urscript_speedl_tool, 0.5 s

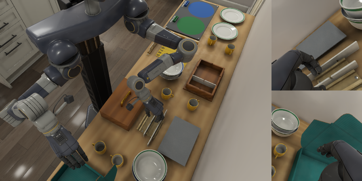R -227 750 216, 0 100 0, 70 0 -72, 96, tips 15 -12 123, 21 106 124, 4 106 125, -13 107 122, -28 104 102. L 92 944 438, 0 100 0, -86 0 51, 30, tips 15 -25 125, 24 -69 126, 7 -70 126, -10 -40 66, -22 -39 60. Base. Camera 1877, 0 84 54, 100 0 0

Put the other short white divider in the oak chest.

speedl(in_tool([0.001, 0.000, 0.000, 0.00, 0.00, 0.00]), a=5) # right
rq_move(0) # right
set_thumb([0.000, 0.000, 0.000]) # right
set_index([0.000, 0.000, 0.000]) # right
set_middle([0.000, 0.000, 0.000]) # right
set_ring([0.000, 0.000, 0.000]) # right
set_little([0.000, 0.000, 0.000]) # right
speedl(in_tool([0.003, 0.001, 0.002, 0.00, 0.00, -0.01]), a=5) # left
rq_move(193) # left
set_thumb([0.000, -0.008, 0.000]) # left
set_index([0.000, 0.010, 0.000]) # left
set_middle([-0.002, 0.010, 0.000]) # left
set_ring([0.000, 0.000, 0.000]) # left
set_little([0.000, 0.000, 0.000]) # left
set_base([0.000, 0.000, 0.000])
